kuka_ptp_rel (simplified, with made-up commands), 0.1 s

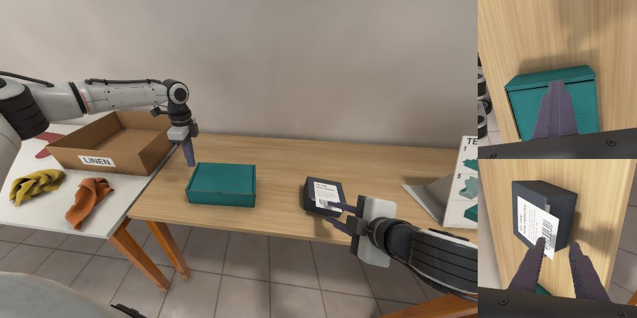R joints 87 54 -106 128 -149 55 -3, 513 -132 89, 68 28 -68, -70 -4 -72, 36. L joints 111 51 -116 80 104 -83 130, 527 367 125, 0 0 -100, 96 28 0, 0. Torso joints 307. Base. Camera 151 31 509, 74 28 -61, 36 -93 0

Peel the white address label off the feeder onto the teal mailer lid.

R: PTP_REL {A1 -0.19, A2 -0.63, A3 0.02, A4 -1.95, A5 0.53, A6 -1.55, A7 -1.14}
L: PTP_REL {A1 0.04, A2 0.06, A3 0.00, A4 0.09, A5 -0.02, A6 0.00, A7 0.04}
